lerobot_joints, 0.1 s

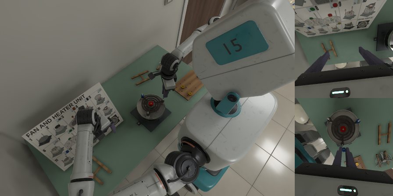R joints 104 23 -95 114 -78 85 35, 356 -47 1003, 0 -1 -100, 82 -57 0, 15. L joints 114 75 -109 114 -83 91 39, 391 363 999, 0 0 -100, 0 -100 0, 124. Torso joints 391. Camera 59 388 1809, 37 -37 -85, -71 -71 0
{"right_j1.pos": 103.7, "right_j2.pos": 23.1, "right_j3.pos": -95.2, "right_j4.pos": 113.8, "right_j5.pos": -78.2, "right_j6.pos": 85.5, "right_j7.pos": 34.6, "right_grip.pos": 11, "left_j1.pos": 114.1, "left_j2.pos": 74.6, "left_j3.pos": -109.5, "left_j4.pos": 114.3, "left_j5.pos": -82.8, "left_j6.pos": 90.9, "left_j7.pos": 38.9, "left_grip.pos": 97, "t1.pos": 391.0}

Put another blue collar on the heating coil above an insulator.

{"right_j1.pos": 103.3, "right_j2.pos": 14.2, "right_j3.pos": -94.4, "right_j4.pos": 107.3, "right_j5.pos": -77.9, "right_j6.pos": 85.2, "right_j7.pos": 37.0, "right_grip.pos": 0, "left_j1.pos": 114.1, "left_j2.pos": 74.7, "left_j3.pos": -109.5, "left_j4.pos": 114.3, "left_j5.pos": -82.8, "left_j6.pos": 90.9, "left_j7.pos": 38.8, "left_grip.pos": 97, "t1.pos": 391.0}
